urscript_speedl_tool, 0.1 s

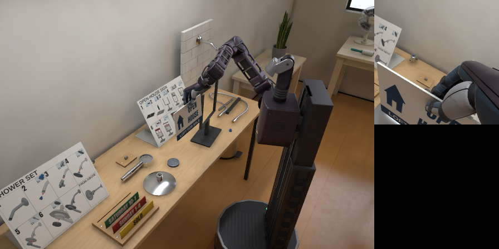R 23 744 1204, -15 91 -38, -88 6 47, 0, tips 13 34 104, 18 45 105, 4 44 104, -11 42 102, -23 42 92. Base. Camera 1161, 2 58 82, 100 -3 0

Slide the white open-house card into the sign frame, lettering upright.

speedl(in_tool([0.000, 0.000, 0.000, 0.00, 0.00, 0.00]), a=5)
rq_move(255)
set_thumb([0.000, 0.000, 0.000])
set_index([0.000, 0.000, 0.000])
set_middle([0.000, 0.000, 0.000])
set_ring([0.000, 0.000, 0.000])
set_little([0.000, 0.000, 0.000])
set_base([-0.135, -0.271, 0.06])
